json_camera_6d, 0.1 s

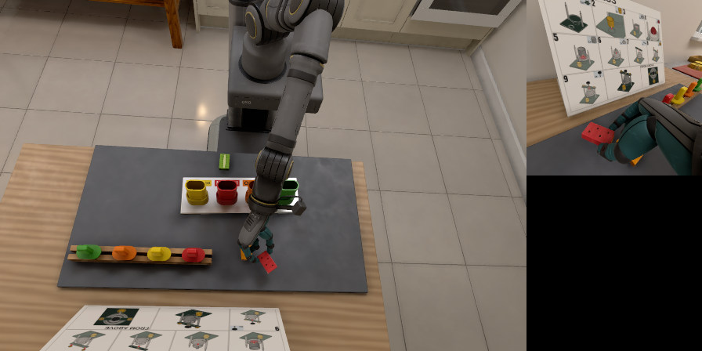R -3 179 722, 30 75 60, -83 52 -23, 13, tips 13 20 104, 12 55 106, 5 37 59. Base. Camera 782, 10 -44 -90
{"arm": {"position": [-0.003, 0.179, 0.722], "rotation": [0.478, 0.422, -0.770, -0.826, 0.516, -0.229], "gripper": 0.013, "thumb": [0.013, 0.020, 0.104], "index": [0.012, 0.055, 0.106], "middle": [0.005, 0.037, 0.059]}, "base": [0.000, 0.000, 0.000]}

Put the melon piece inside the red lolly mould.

{"arm": {"position": [-0.008, 0.149, 0.703], "rotation": [0.105, 0.532, -0.840, -0.951, 0.301, 0.071], "gripper": 0.009, "thumb": [0.013, 0.023, 0.104], "index": [0.013, 0.052, 0.106], "middle": [0.005, 0.037, 0.059]}, "base": [0.000, 0.000, 0.000]}
